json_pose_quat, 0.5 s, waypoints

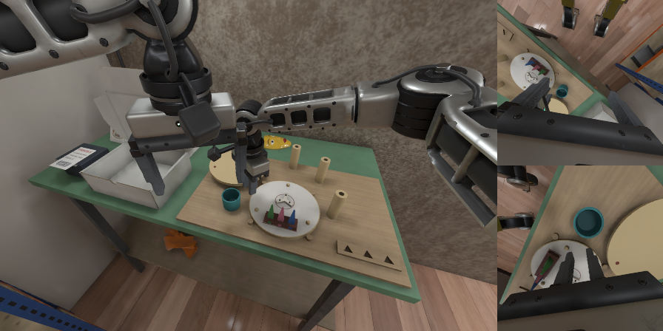R 485 -98 95, 0 0 -100, 95 31 0, 24. L 341 10 281, 0 0 -100, 0 100 0, 110. Base. Camera 123 -18 483, 75 -16 -64, -21 -98 0
{"right": {"position": [0.485, -0.098, 0.095], "rotation": [0.001, 0.589, 0.808, -0.002], "gripper": 0.024}, "left": {"position": [0.341, 0.010, 0.281], "rotation": [0.000, 0.000, -1.000, 0.000], "gripper": 0.110}, "base": [0.000, 0.000, 0.000]}

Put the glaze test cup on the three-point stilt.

{"right": {"position": [0.496, -0.046, 0.091], "rotation": [-0.001, 0.499, 0.867, 0.001]}, "left": {"position": [0.341, 0.010, 0.282]}}
